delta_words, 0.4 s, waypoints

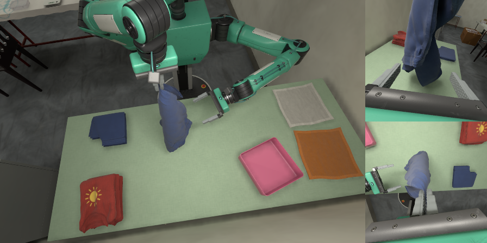R -100 411 305, -9 100 -3, -95 -9 -30, 4. L 39 681 355, -90 32 -30, -32 -1 95, 110. Base. Camera 947, -6 91 40, 100 6 0

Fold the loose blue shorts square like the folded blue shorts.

R up 1 open 2 L left 5 down 4 near 18 cw 5 tipleft 1 close 1 B500500500
